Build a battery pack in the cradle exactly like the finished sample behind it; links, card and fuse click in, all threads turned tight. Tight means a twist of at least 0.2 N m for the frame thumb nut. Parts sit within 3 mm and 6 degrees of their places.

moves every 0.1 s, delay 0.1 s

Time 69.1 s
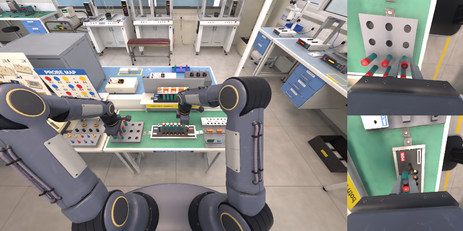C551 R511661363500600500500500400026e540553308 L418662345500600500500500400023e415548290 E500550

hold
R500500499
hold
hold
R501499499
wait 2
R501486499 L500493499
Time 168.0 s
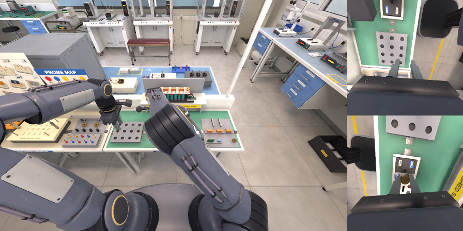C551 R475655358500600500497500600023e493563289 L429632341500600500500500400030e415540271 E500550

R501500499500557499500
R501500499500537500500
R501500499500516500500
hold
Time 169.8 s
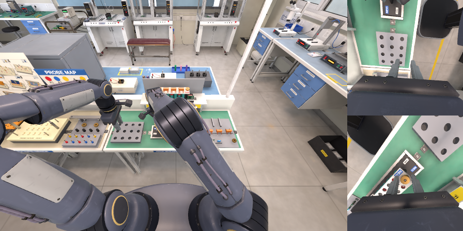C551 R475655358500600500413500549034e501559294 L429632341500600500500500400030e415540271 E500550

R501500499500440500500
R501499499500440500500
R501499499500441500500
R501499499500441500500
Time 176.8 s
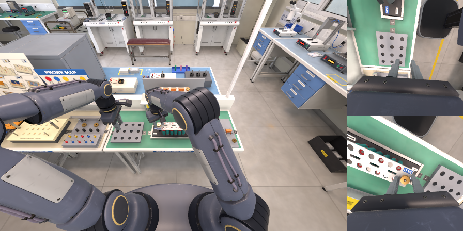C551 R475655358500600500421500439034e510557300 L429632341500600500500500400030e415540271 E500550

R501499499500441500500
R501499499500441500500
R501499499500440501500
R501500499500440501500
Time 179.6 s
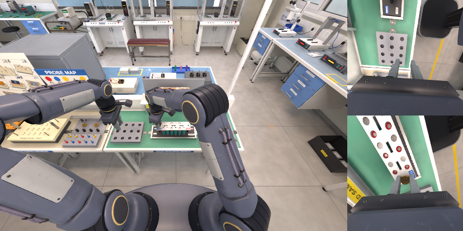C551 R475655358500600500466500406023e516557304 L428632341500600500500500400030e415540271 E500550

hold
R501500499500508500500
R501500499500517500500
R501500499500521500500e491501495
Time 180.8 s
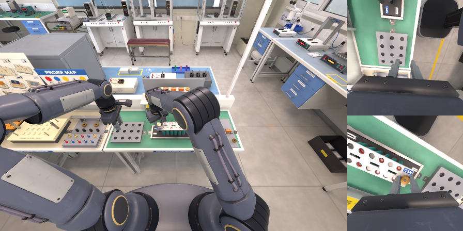C551 R475655358500600500412500453023e509557300 L428632341500600500500500400030e415540271 E500550

R501500499500522500500
R501500499500521500500
R501500499500522500500
R501500499500522500500
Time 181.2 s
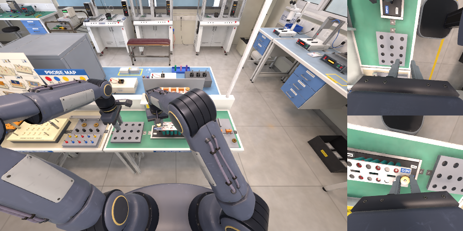C551 R475655358500600500402500482023e507558298 L428632341500600500500500400030e415540271 E500550

R501500499500522500500
R501500499500522500500
R501500499500521500500
R501500499500516500500
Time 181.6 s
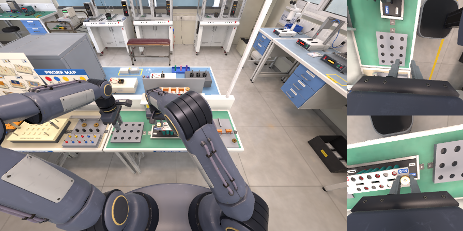C551 R475655358500600500401500512023e505558296 L429632341500600500500500400030e415540271 E500550

R501500499500511500500
R501499499500500500500
hold
hold
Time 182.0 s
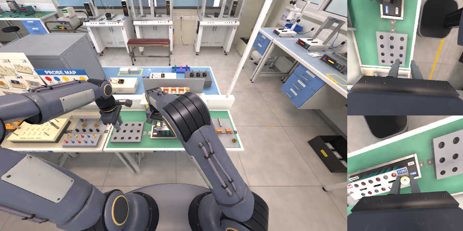C551 R475655358500600500402500518023e504558296 L429632341500600500500500400030e415540271 E500550

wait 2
R501499499500500500500
R501499499500505500500
R501499499500510500500
R501499499500514500500
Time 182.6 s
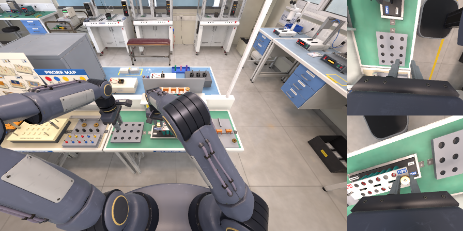C551 R475655358500600500403500523023e504558296 L429632341500600500500500400030e415540271 E500550

R501499499500514500500
R501499499500510500500
hold
hold
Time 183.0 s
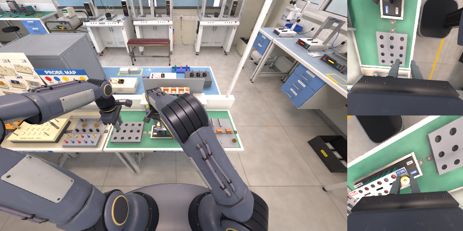C551 R475655358500600500406500535023e503559295 L429632341500600500500500400030e415540271 E500550

R501499499500501500511
hold
hold
hold
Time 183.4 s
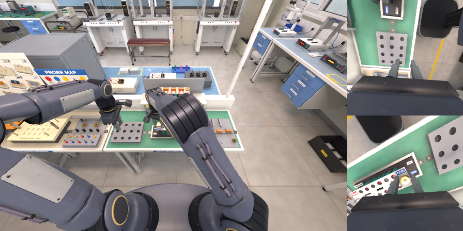C551 R475655358500600500407500536034e503559295 L429632341500600500500500400030e415540271 E500550

hold
hold
R507490498500498500500
R515482497501494500500
R530482496501486501503
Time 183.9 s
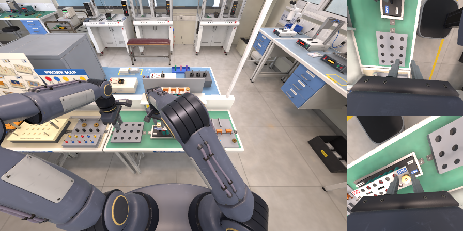C551 R476653358500600500406500534035e503558295 L429632341500600500500500400030e415540271 E500550

R547489494500479500500
R564497491499475498500
R579505488498474494493
R504500499500500500500 L505498499 B500500500
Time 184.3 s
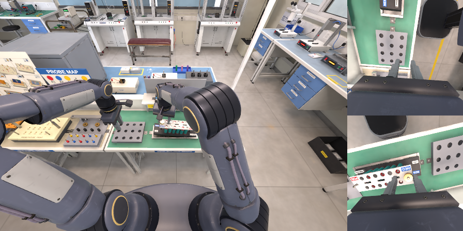C551 R483646357491600503401491512043e518549293 L430632341501600500500500400030e417540271 E500550

hold
R504501500500499498507
hold
hold
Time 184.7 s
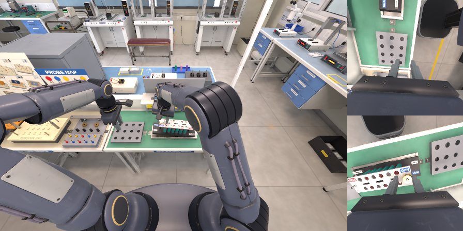C551 R481645357489599503401489511038e516549293 L429632341500600500500500400030e415540271 E500550

R506501499500500497500
R503499499
R502499499
R502500499
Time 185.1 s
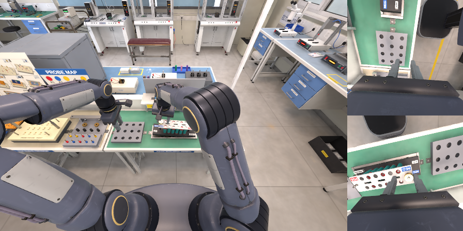C551 R481645357491600503401490511046e515549293 L429632341500600500500500400030e415540271 E500550

hold
R500500499
hold
hold
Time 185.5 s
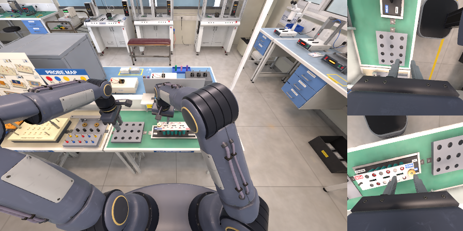C551 R481646358492600503401491511045e515550293 L428632341500600500500500400030e415540271 E500550

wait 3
R500500499500500500495
R497500499499502498500
R493502500499504497500
R489503501498506495500
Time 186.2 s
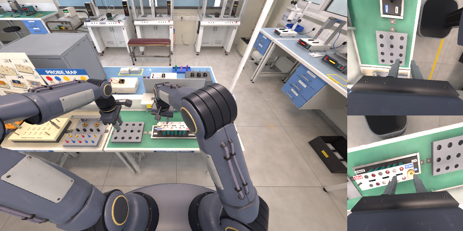C551 R480646357493600503401492512040e514550293 L428632341500600500500500400030e415540271 E500550

R488505501497506495500
R491507500498504496500
R495509500499502498500
R499512499
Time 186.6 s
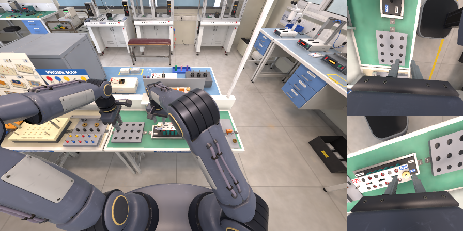C551 R476648358499600500402499519040e507555295 L428632341500600500500500400030e415540271 E500550

R500513499
R501513499
R501509499
R501505499
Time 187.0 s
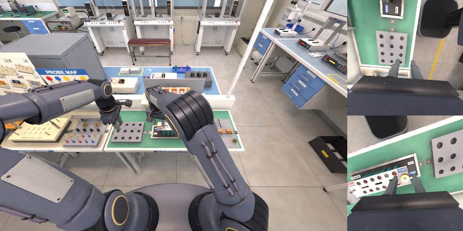C551 R475653358500600499402500520040e505557296 L428632341500600500500500400030e415540271 E500550

hold
hold
R502499499500501500460
hold
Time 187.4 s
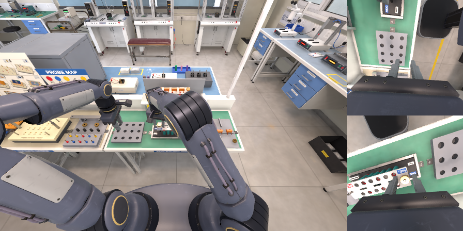C551 R475655358500600500402500520040e505558296 L428632341500600500500500400030e415540271 E500550

hold
hold
hold
hold
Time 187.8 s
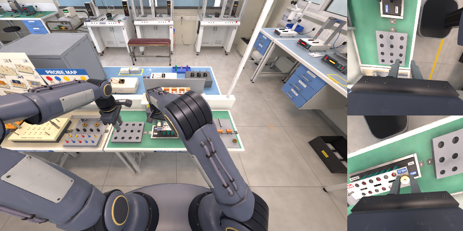C551 R475655358500600499402500521024e505558296 L428632341500600500500500400030e415540271 E500550

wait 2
R501499499501507500500
R501499499501514500500
R501499499500518500500
R501500499500518500500
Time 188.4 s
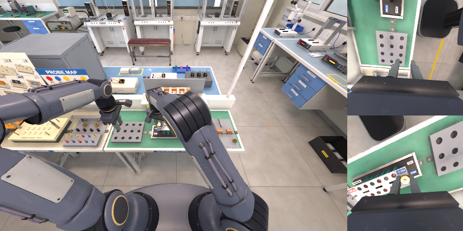C551 R475655358500600500406500535023e504558295 L428632341500600500500500400030e415540271 E500550

R501500499500513500500
hold
hold
R501500499500502500511
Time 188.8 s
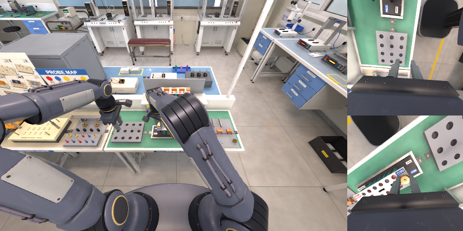C551 R475655358500600500410500544023e503558295 L428632341500600500500500400030e415540271 E500550

hold
hold
hold
hold
hold
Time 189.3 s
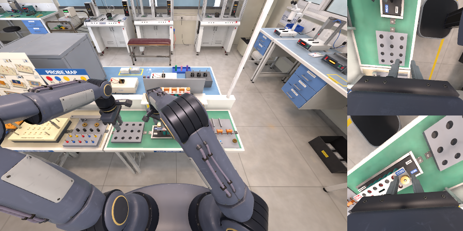C551 R475655358500600500411500546034e503558295 L428632341500600500500500400030e415540271 E500550

R501492499
R501486499500499500500
R504479499500498500503
R510477498500495500500
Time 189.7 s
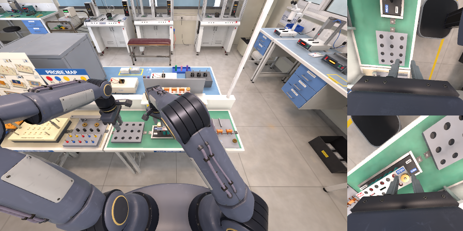C551 R475652358500600500411500545034e504557294 L428632341500600500500500400030e415540271 E500550

R526482496500488501500e518483494
R542491493500480500500
R553499492500475500503
R555501491500473500500
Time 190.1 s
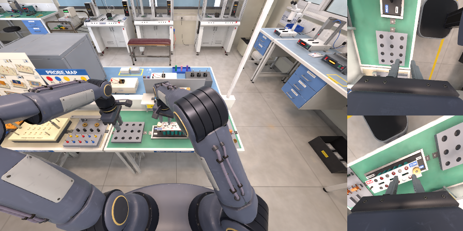C551 R490646356500600500402500522037e514549292 L428632341500600500500500400030e415540271 E500550

R558502490500472500500
R557502490500471500500
R558502490500471500500
R556502491500472500500
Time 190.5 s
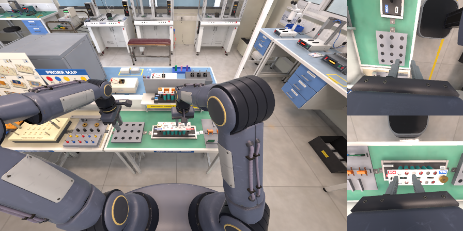C551 R513647353499600500402499482037e532543292 L428632341500600500500500400030e415540271 E500550

R557503491500472499500
R555505491500473499500
R557507491500472499500
R556509491500472500500e532500498
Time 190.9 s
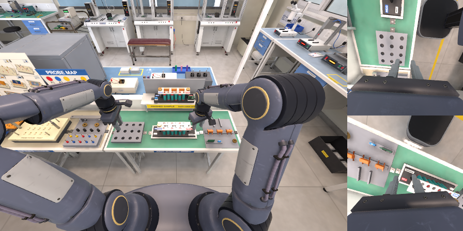C551 R536650350500600500416500445037e548541291 L428632341500600500500500400030e415540271 E500550

R554510491500472500500
R556511491500472500500
R556511491500472500500
R556512491500471500500
